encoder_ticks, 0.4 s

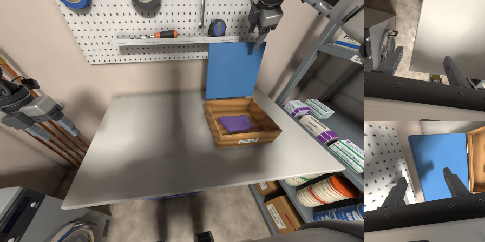R joints 107 40 -82 60 -112 90 -67, 635 -370 340, 49 -25 -84, -86 3 -51, 72. L joints 101 72 -98 107 -81 89 -145, 407 331 151, 0 -10 -100, 0 -100 10, 80. Torso joints 466. Base. Head -8 46. Camera 120 -11 451, 69 -10 -72, -14 -99 0
3262,2500,1119,2732,770,3069,1282,72,3199,2865,935,3262,1125,3056,393,80,466,0,0,2048,1954,2568

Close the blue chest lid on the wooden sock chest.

3264,2484,1115,2709,759,3056,1275,72,3198,2865,935,3262,1126,3056,392,79,466,0,0,2048,1953,2566
